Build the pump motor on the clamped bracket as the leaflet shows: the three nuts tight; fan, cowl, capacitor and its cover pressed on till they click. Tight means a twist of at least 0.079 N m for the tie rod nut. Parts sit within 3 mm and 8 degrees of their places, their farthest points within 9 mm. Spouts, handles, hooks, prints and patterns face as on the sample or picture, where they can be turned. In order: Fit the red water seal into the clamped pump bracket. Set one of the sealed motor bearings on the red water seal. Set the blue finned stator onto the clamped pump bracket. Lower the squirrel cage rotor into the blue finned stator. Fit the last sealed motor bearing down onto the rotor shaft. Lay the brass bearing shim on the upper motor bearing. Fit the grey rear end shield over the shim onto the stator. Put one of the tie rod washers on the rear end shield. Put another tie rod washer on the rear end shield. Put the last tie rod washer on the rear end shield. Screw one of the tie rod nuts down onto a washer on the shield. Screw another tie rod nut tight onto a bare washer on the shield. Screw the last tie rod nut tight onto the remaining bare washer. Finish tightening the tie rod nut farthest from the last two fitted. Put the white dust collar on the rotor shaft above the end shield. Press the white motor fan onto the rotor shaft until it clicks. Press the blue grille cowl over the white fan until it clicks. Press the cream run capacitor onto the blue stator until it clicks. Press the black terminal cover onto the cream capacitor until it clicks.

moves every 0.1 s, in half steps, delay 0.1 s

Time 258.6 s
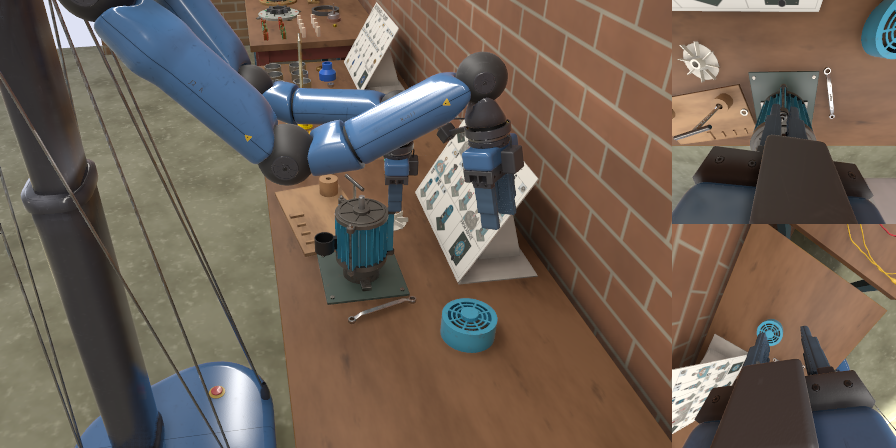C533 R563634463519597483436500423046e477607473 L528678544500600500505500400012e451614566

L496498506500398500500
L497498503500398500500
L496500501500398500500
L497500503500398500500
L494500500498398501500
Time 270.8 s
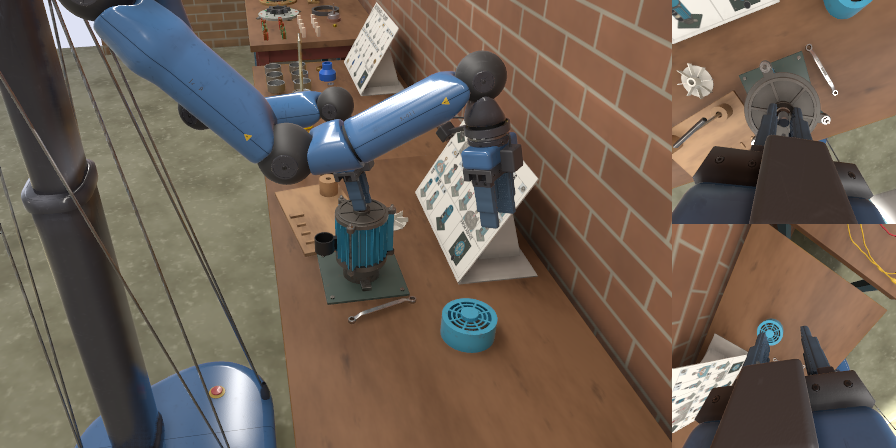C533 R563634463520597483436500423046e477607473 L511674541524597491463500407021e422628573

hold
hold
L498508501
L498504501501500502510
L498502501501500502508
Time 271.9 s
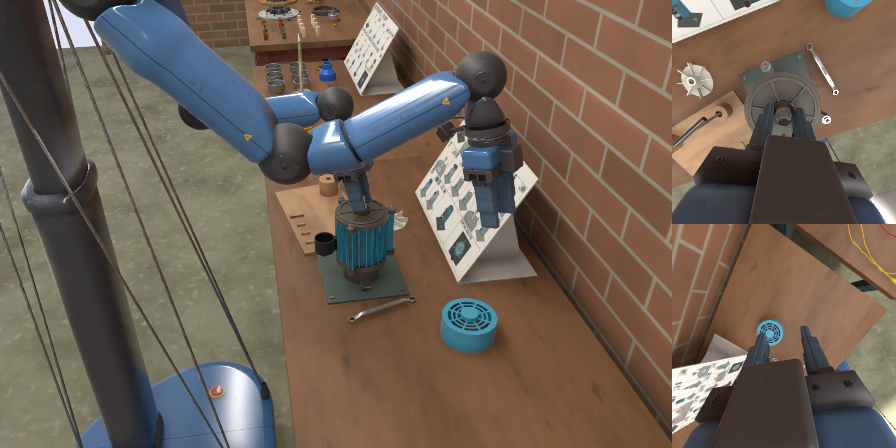C533 R563634463520597483436500423046e477607473 L510674542523597491463500407029e422628573

L496484501
L493468503
L491462503
L490462508500500500504
L498472524
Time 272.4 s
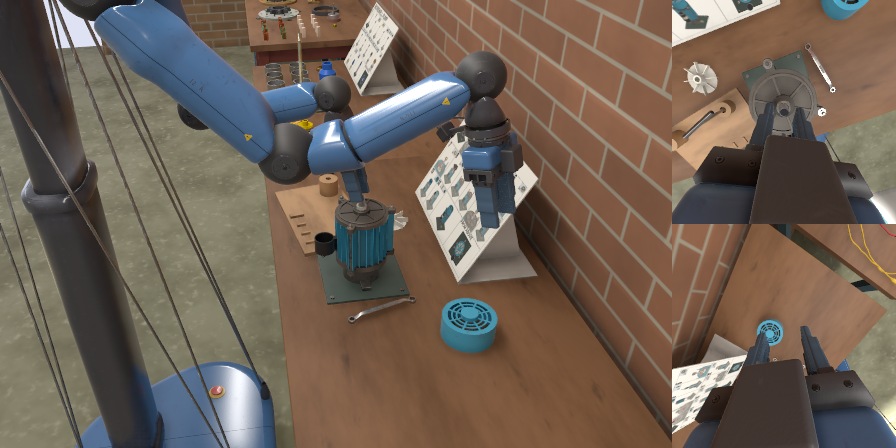C533 R563634463520597483436500423046e477607473 L509668542523597491463500407029e421628573

L508486544499498498500
L520506561499498496500
L530526574499498496500
L534540579499498496500
L537548576498498494500
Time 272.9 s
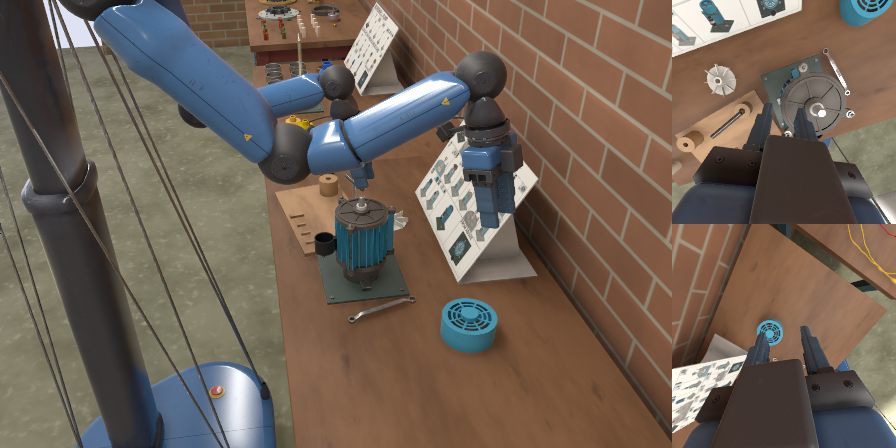C533 R563634463520597483436500423046e477607473 L514669558526596490465500406033e421628576

L538552573498498494500
L535554572500498494500
L534556573499498492500
L534556575497498493500
L534554575498498494500
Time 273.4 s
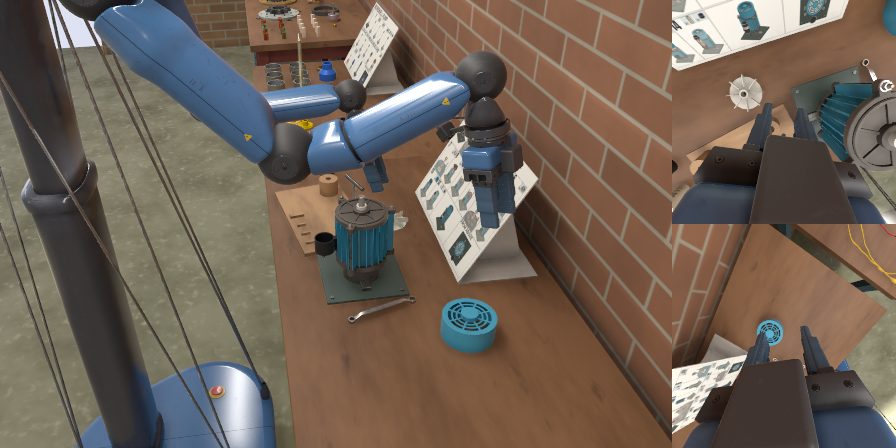C533 R563634463520597483436500423046e477607473 L524684578531594488466500406033e425627581

L534554573500498494500
L531550565500498494500
L525542555
L517530539
L511522524
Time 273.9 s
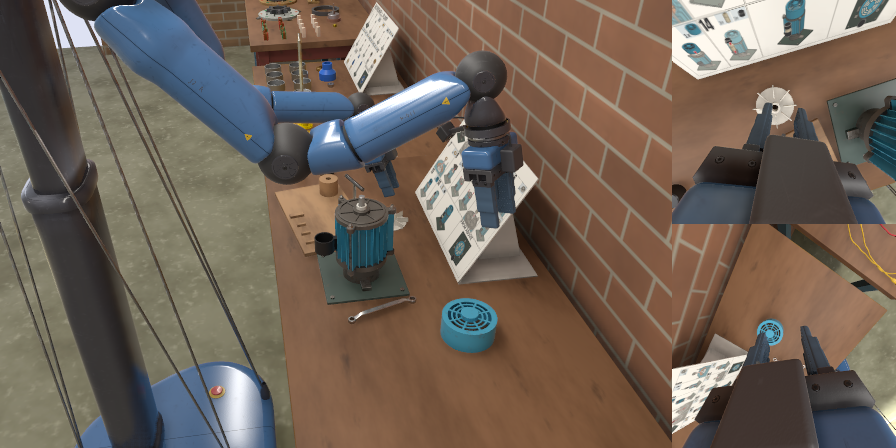C533 R563634464520597483436500423046e477607473 L532698596535593487467499405033e435624587

L504512511499498498500
hold
hold
hold
R500500500
R500510500e500512500 L500510500e499512498
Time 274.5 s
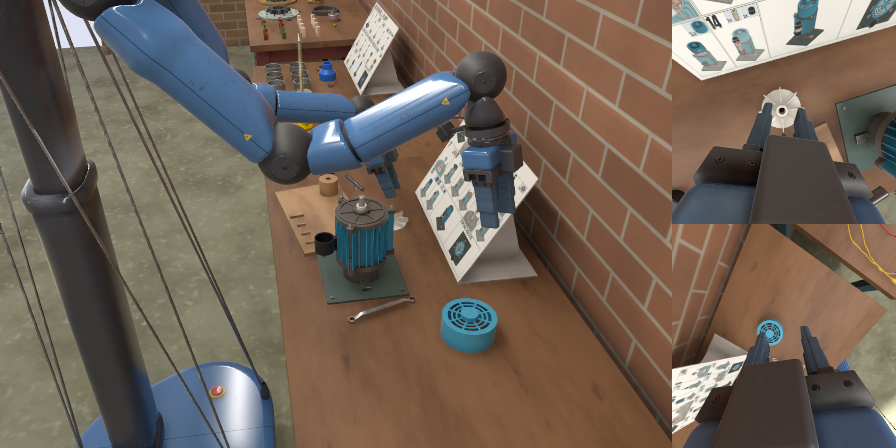C533 R563634463520597483436500423046e477607473 L533700598536593487468499405033e437623588

R500526500e500528500 L500526500e500528500
R500540500e498540501 L500538500e500538500
R500542500e498542501 L500542500e502540499
R500538500e500540500 L500538500e500540500
R500524500e502530499 L500524500e497532499
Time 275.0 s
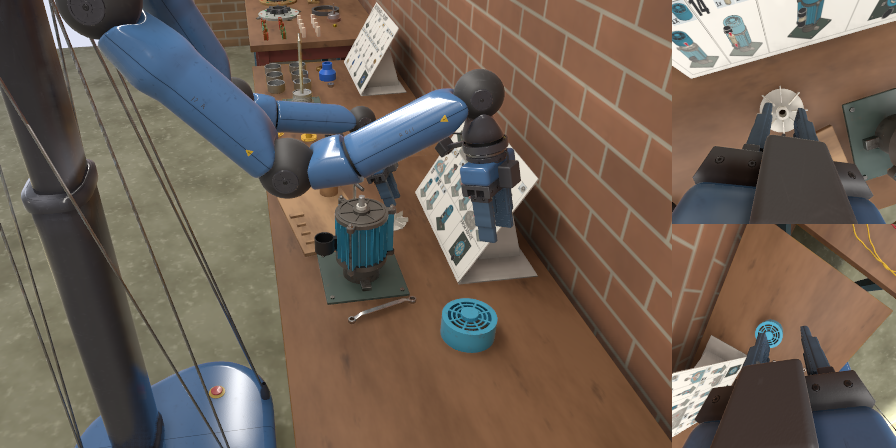C533 R563642463520597483436500423046e477615473 L533708598536593487468499405033e437630588

hold
hold
hold
hold
hold
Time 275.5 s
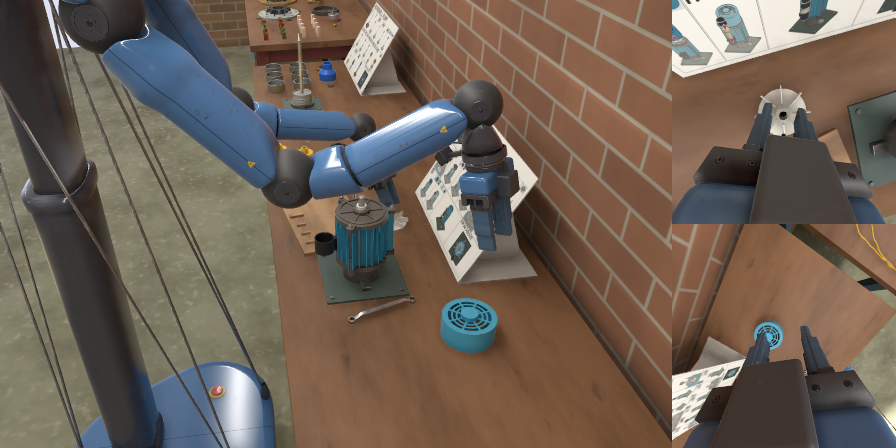C533 R563645463520597483436500423046e477618473 L533711598536593488468500405033e437634588

R500502500 L497514499503502501500
L497528497
L497528497
L497520499
L498510501
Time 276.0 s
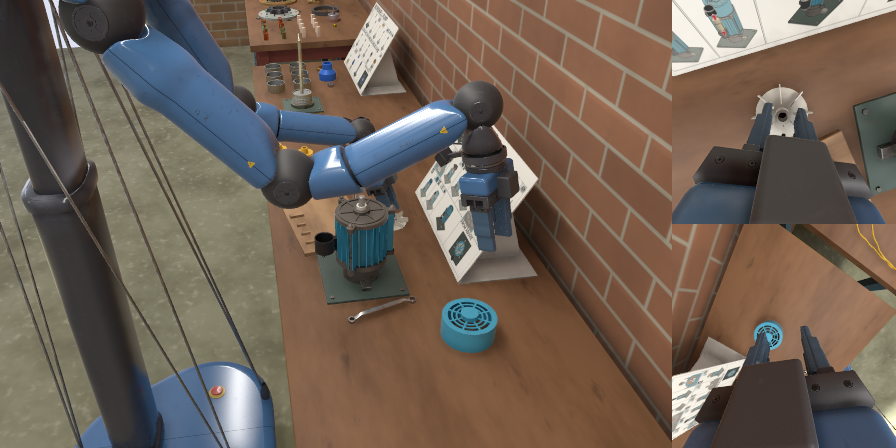C533 R563645463520597483436500423046e477618473 L532716598535593488467500405033e438633588

hold
hold
L500498500500500500485
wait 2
L500500500
hold
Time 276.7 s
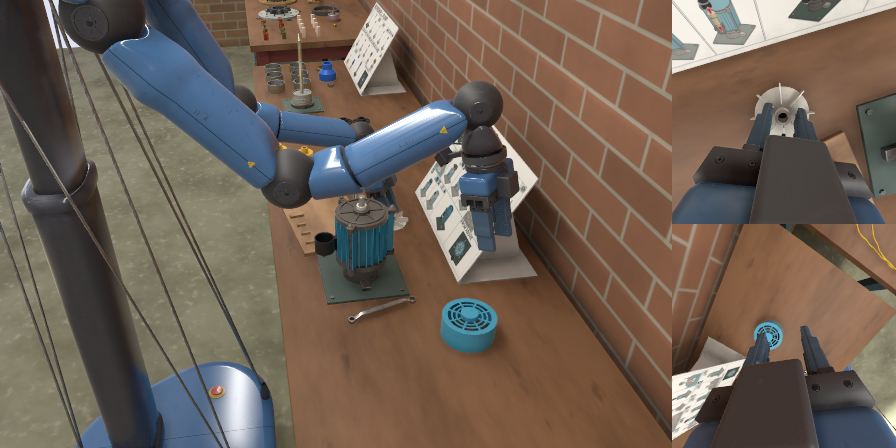C533 R563645463520597483436500423046e477618473 L532717598535593488467500405033e439633588

hold
L500500500500500500494
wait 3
L499482498500502500500
L499460498500504500500
L499436492500508500500
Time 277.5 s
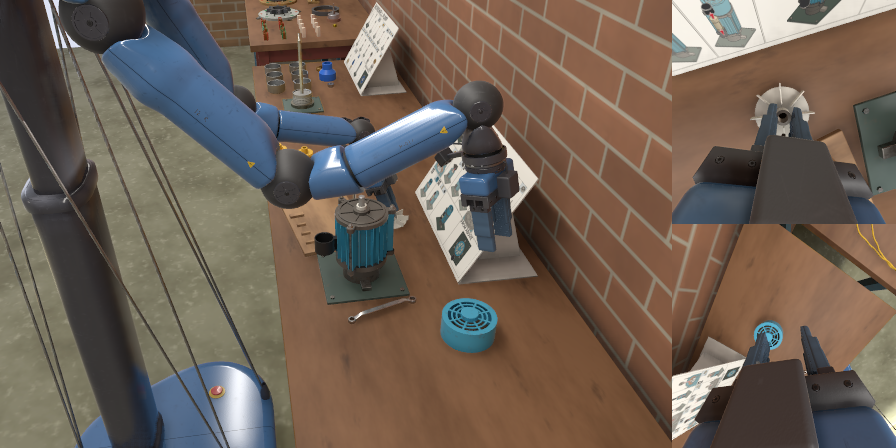C533 R563645464520597483436500423046e477618473 L532714598535593488466500406021e438634588

L498418484500514500500
L500408470500518500500
L501408457500518500500
L499410445500518500500
L494414438498520501500
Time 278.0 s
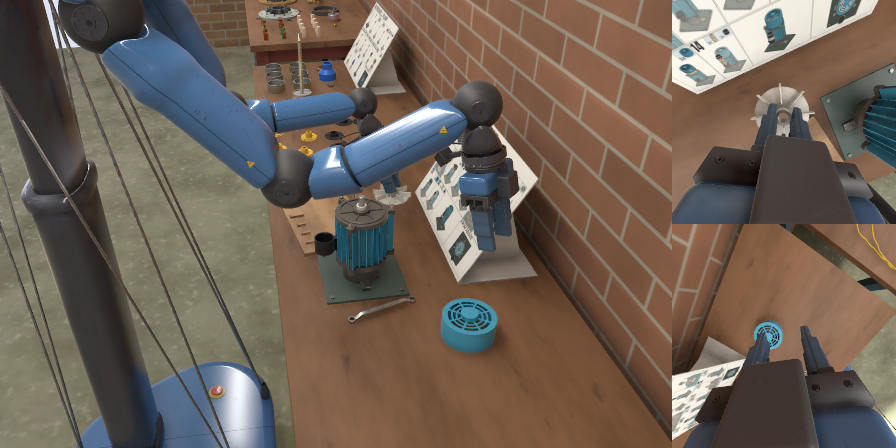C533 R563645464520597483436500423046e477618473 L532691590534593484454501411021e434636586

L485418431498520501500
L477422427500520500500
L469428428500520500500
L462432427499518503500
L456440422499518503500
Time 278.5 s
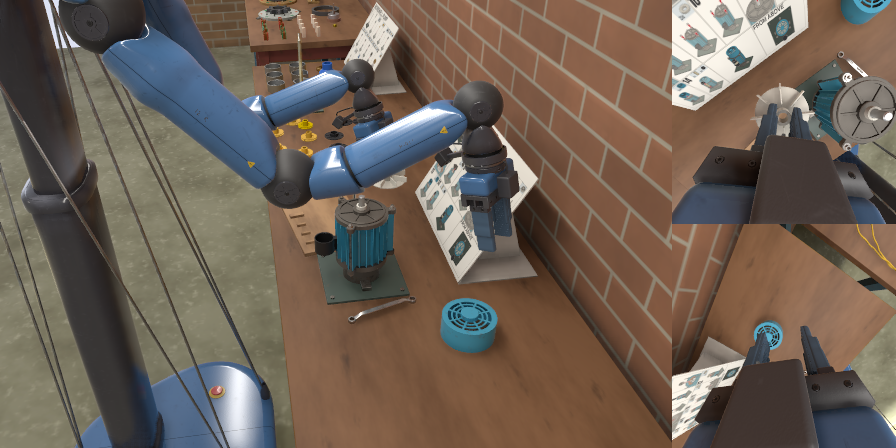C533 R563645463520597483436500423046e477618473 L526669571530593478438501422021e432636582

L455446419500520500500
L455458414500520500500
L456472412498518501500
L464488420498516501500
L471502434500514500500
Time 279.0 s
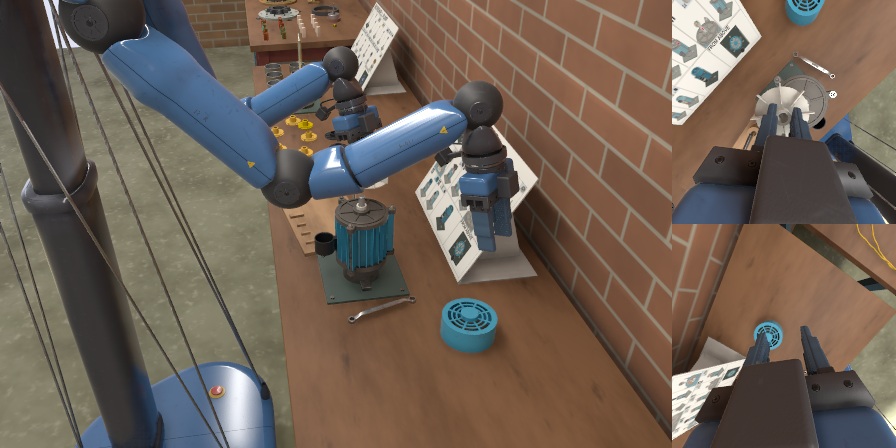C533 R563645463520597483436500423046e477618473 L514657548525593473425501433021e428638576

L483514459
L493520481498504501500
L498514494
hold
hold
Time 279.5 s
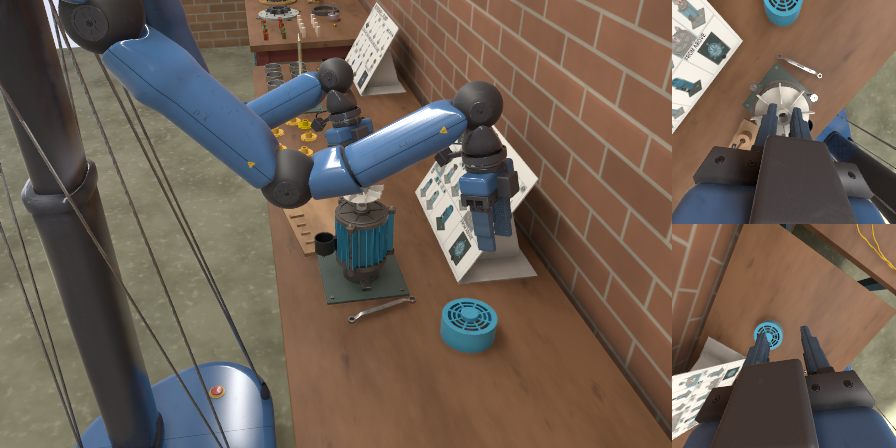C533 R563645464520597483436500423046e477618473 L511661541523593471422500438021e426638574

hold
hold
hold
L502498499
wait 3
L498506501
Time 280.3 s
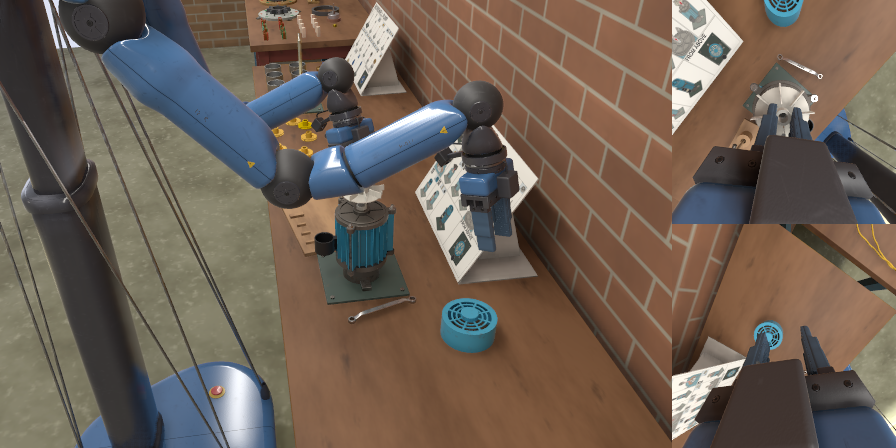C533 R563645464520597483436500423046e477618473 L511661541523593471422501438021e426638574

L498516501
L498522501
L498522501
L500524500
L500524500
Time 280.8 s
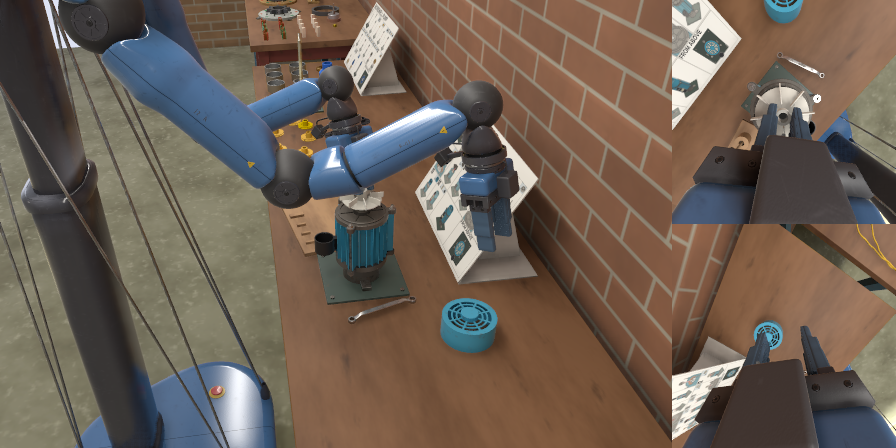C533 R563645463520597483436500423046e477618473 L511666541523593471422501438021e424639575

L497522499
L497522499
L496528501
L496534501
L496534501
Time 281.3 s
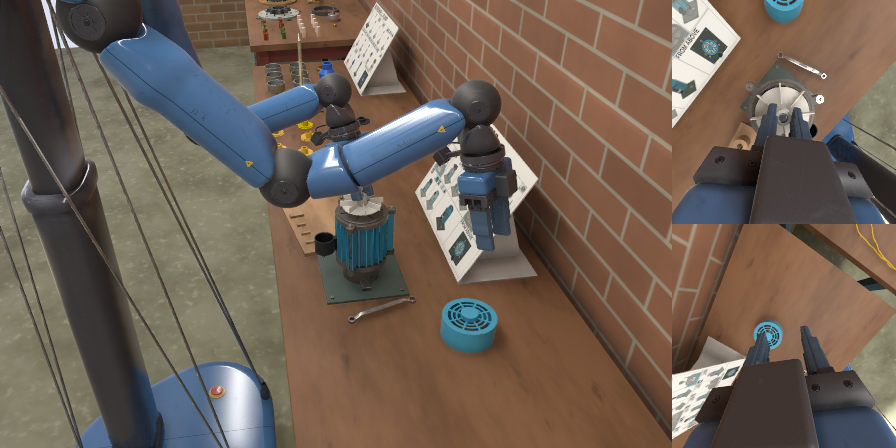C533 R562645463520597483436500423046e477618473 L511669541525592471422502438022e423639575

hold
hold
hold
L498524501
L498516501
L498510501
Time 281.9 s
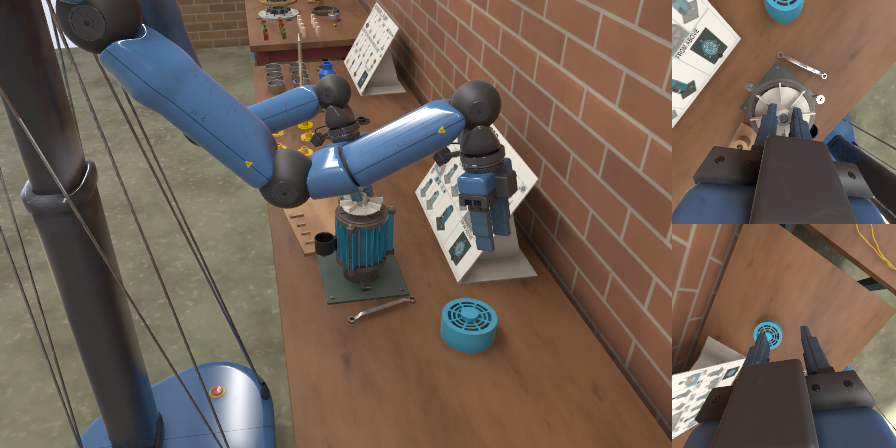C533 R562645463520597483436500423046e477618473 L511669541525592471422502438021e422639575

L500504500501500504510
L499502498501500504508
L497500499
hold
L500500500
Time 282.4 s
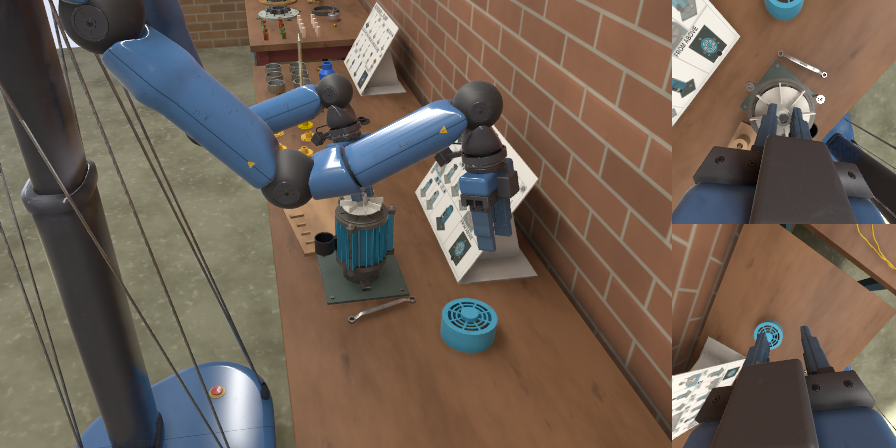C533 R563645464520597483436500423046e477618473 L510669541524593471422501438027e423639575

R500500500
hold
L500500500
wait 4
L500502500
hold
hold
R499500503 L496488506
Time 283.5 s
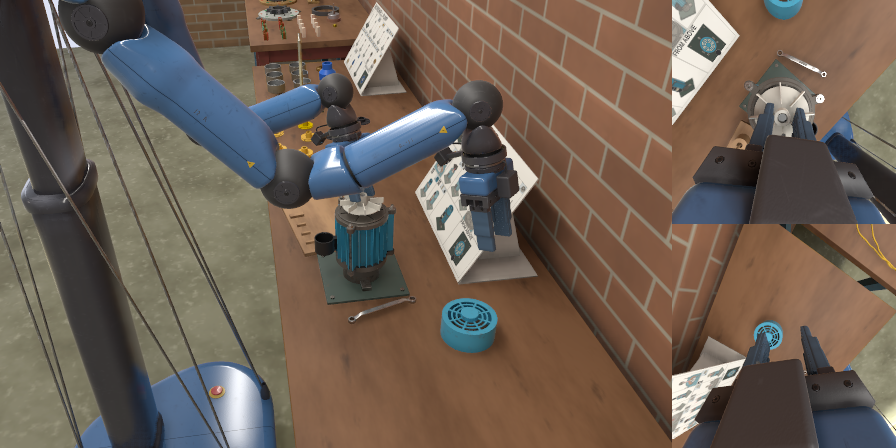C533 R563645463520597483436500423046e477618473 L510669541523593472422501438029e423639575

R499506509 L492472512500498500500
R500526517 L490462525500496500500
R502548523 L489460540501494502500
R503568531499490496500 L490466566501486504500
R505582537497476493500 L494474586503476503500
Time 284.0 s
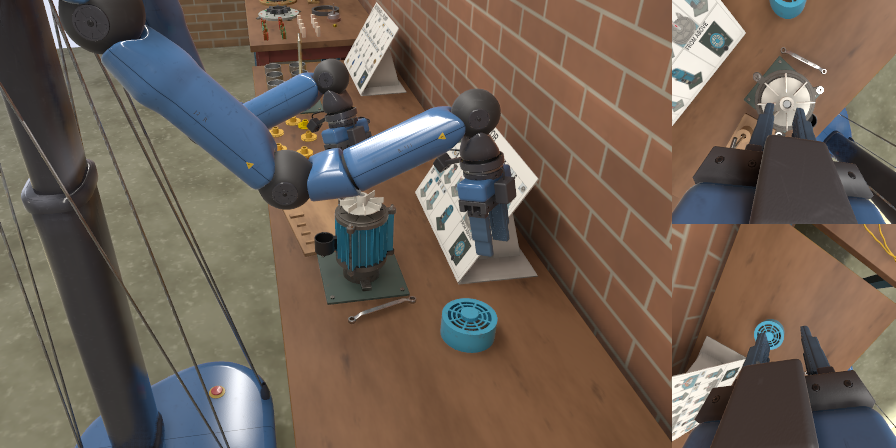C533 R563651467519597483436499423046e476620475 L508661546524593472424500436029e423639576

R506588540495458491500 L497486595504472505500
R508588544493446488500 L498496599504472505500
R507590547495450487500 L498504599504474505500
R503588548498460490500 L500506598504474505500
R502588546500478494500 L500504598504472505500
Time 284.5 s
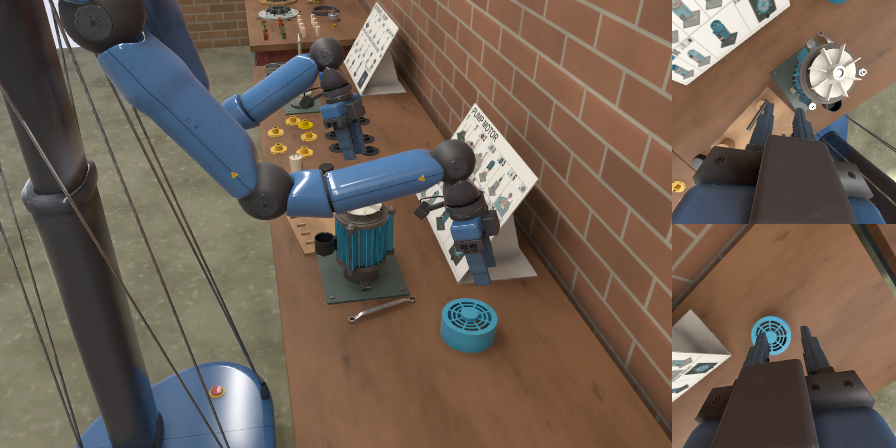C533 R565676478533594489469500405046e466627478 L507658572526595481442500419029e422639581

R504588545 L499502594505474507500
R504578539 L499502584504478505500
R503568531 L500502568503482503500
R501552519 L499504548
R499534509 L498504529
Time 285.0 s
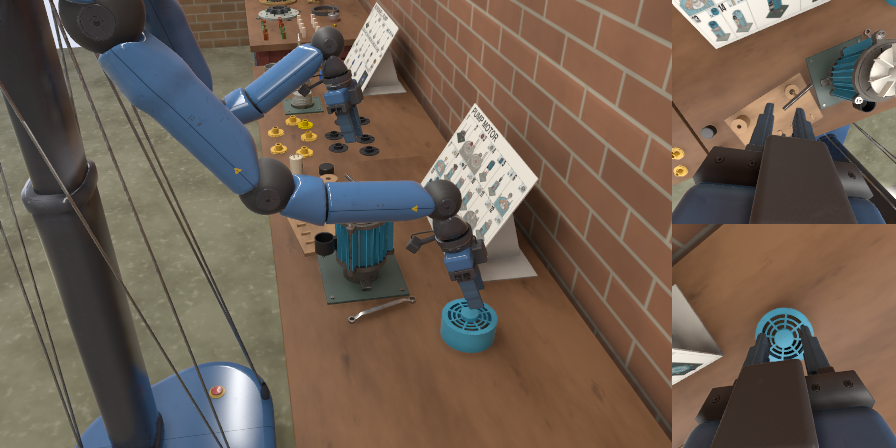C533 R566699490536593492478500402046e467626482 L507659596525596489461500408029e424639585

R499516503 L499502513
hold
R500498500
hold
R500502500
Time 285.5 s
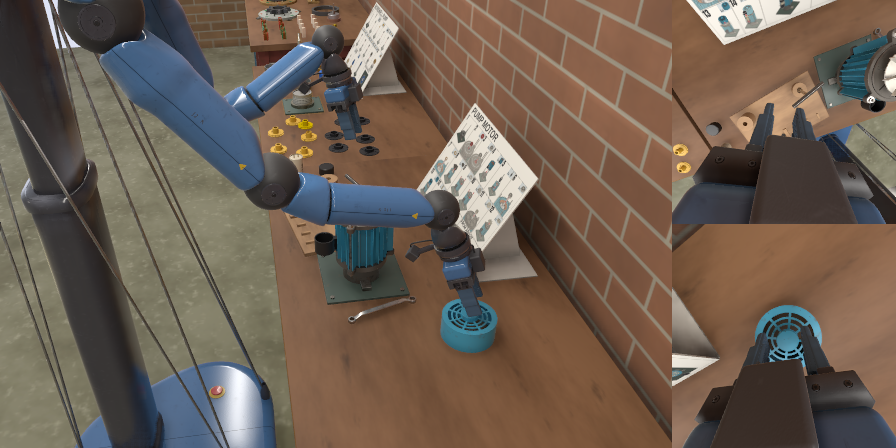C533 R566703491537593492478500402046e469624482 L507660600525596490462500407029e424639586

R497514499
R496524495500498500500
R498524494
R499520498
R498512501
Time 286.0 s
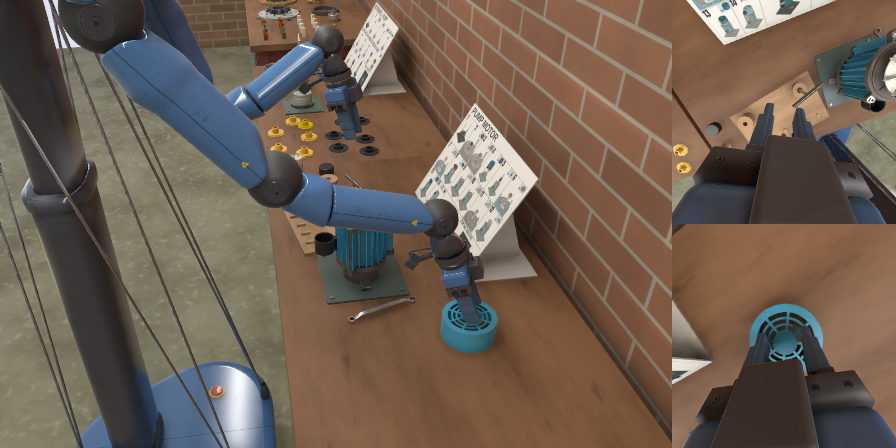C533 R565708490537593492479500402046e470623482 L507660600525596490462500407029e424639586

hold
hold
R500502500500500500485
hold
hold
hold
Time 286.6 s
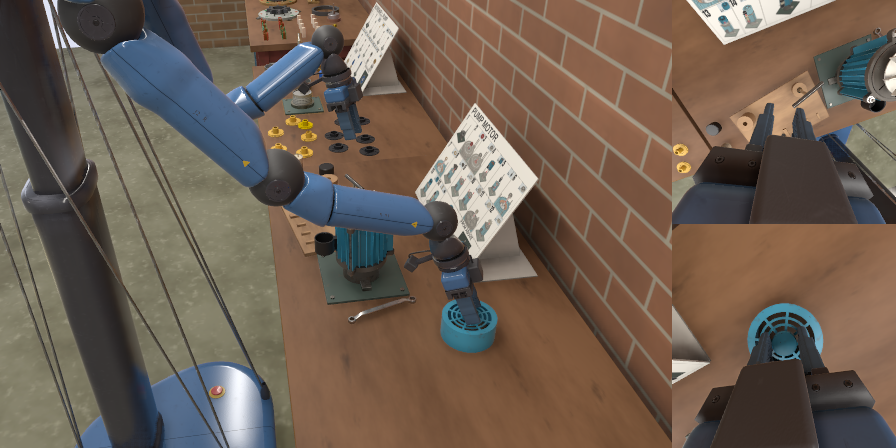C533 R565709490537593492479500402038e471623482 L507660600525596490462500407029e424639586

R500502500500500500494
hold
hold
R500484500
R497464503
R490440514500494500500 L500500500
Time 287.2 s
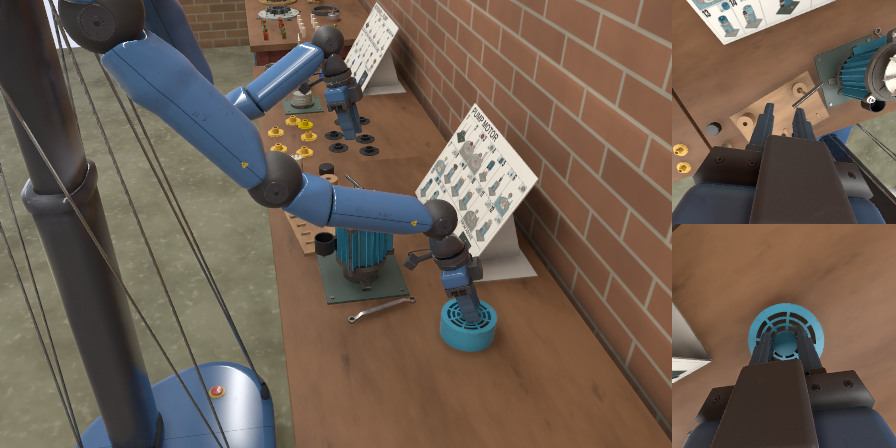C533 R565707490537593492479500402035e470624482 L507660600524596490462500407029e424639586

R478424527500486500500
R467414538500480500500
R462414546500476500500
R459416551500476500500
R458418552500476500500
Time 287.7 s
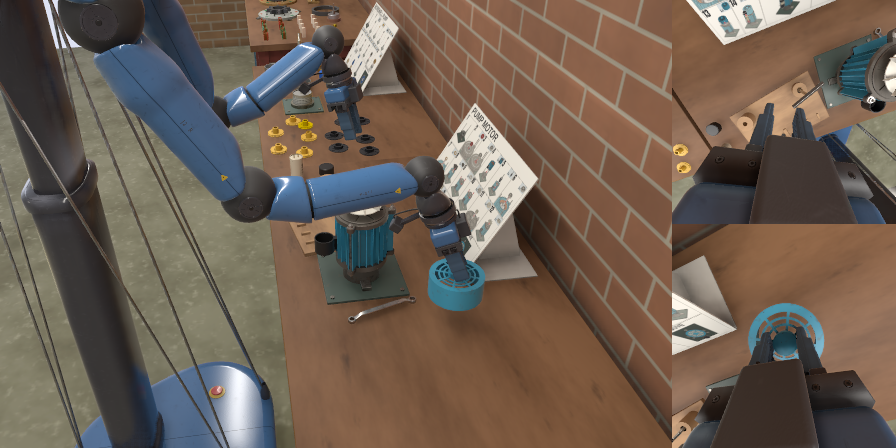C533 R557686500537593498496500400035e459631483 L507660600524596490462500407029e424639586

R456420553500476500500
R454420554500476500500
R450422555500476500500
R449422557500476500500
R445428559500476500500
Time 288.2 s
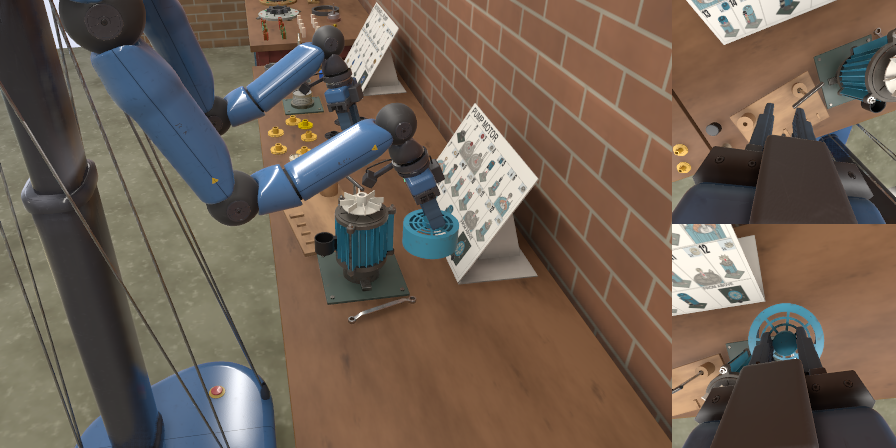C533 R544664514537593507518500402035e451634485 L507660600524596490462500407029e424639586

R441434560500474500500
R433446561500476500500
R428456563502478499500
R421472564502484499500
R421486562
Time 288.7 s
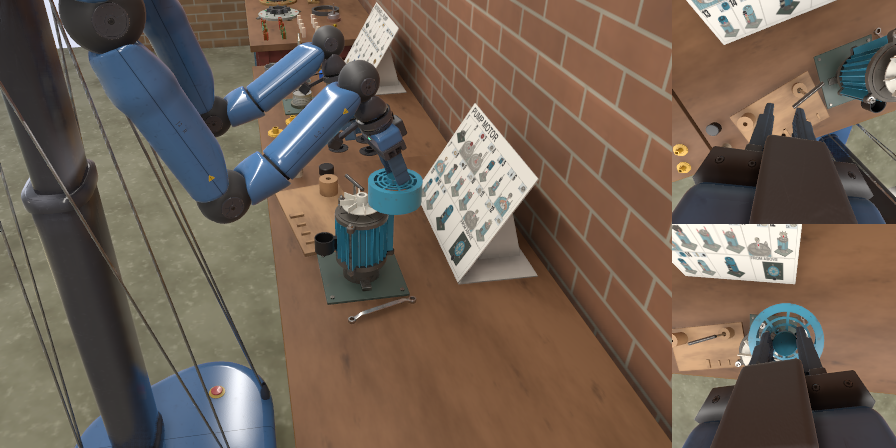C533 R526649531535592515539500408035e446635489 L507660600524596490462500407029e424639586

R432496551
R447506541
R467514525
R483518511
R495510504
